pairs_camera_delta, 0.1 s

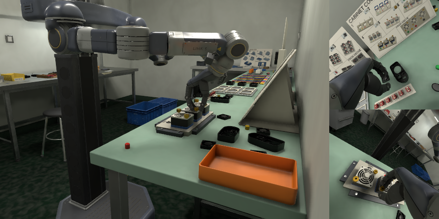R 113 -10 797, 0 97 26, -77 -17 62, 16, tips 15 31 125, 24 62 125, 6 62 125, -10 40 66, -22 39 60. L 272 -148 1212, -1 97 25, -88 -12 45, 22, tips 16 -28 125, 24 -65 125, 6 -65 125, -10 -40 66, -22 -40 59. Base. Camera 267, 0 -97 -26

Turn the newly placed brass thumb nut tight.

R: position x=+0 y=+0 z=+0 rotation rx=-0.1 ry=+0.0 rz=+0.0 grip=-7 thumb thumb_x=+0 thumb_y=+5 thumb_z=+0 index index_x=-1 index_y=-3 index_z=+0 middle middle_x=+0 middle_y=-4 middle_z=+0 ring ring_x=+0 ring_y=+0 ring_z=+0 little little_x=+0 little_y=+0 little_z=+0 | L: grip=-1 thumb thumb_x=+0 thumb_y=+0 thumb_z=+0 index index_x=+0 index_y=+0 index_z=+0 middle middle_x=+0 middle_y=+0 middle_z=+0 ring ring_x=+0 ring_y=+0 ring_z=-1 little little_x=+1 little_y=+0 little_z=-1 | base forward=+0 left=+0 turn_left=+0.0
